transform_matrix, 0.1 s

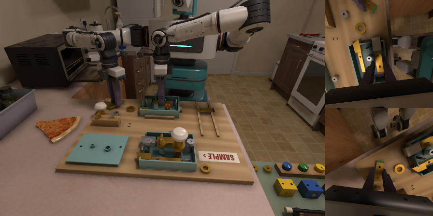R 358 -254 940, 0 0 -100, 47 88 0, 25. L 314 -53 954, 0 0 -100, -99 -14 0, 29. Base. Camera 968 95 1331, -83 -18 -53, -22 98 0
right matrix: -0.883 0.469 0.004 0.358 0.469 0.883 0.000 -0.254 -0.003 0.002 -1.000 0.940; gripper: 0.025
left matrix: 0.141 -0.990 -0.001 0.314 -0.990 -0.141 0.001 -0.053 -0.001 0.001 -1.000 0.954; gripper: 0.029
base: 0.000 0.000 0.000

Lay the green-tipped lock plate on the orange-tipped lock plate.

right matrix: -0.816 0.577 -0.003 0.352 0.577 0.817 0.000 -0.226 0.003 -0.001 -1.000 0.966; gripper: 0.015
left matrix: 0.142 -0.990 -0.002 0.313 -0.990 -0.142 -0.001 -0.046 0.001 0.002 -1.000 0.987
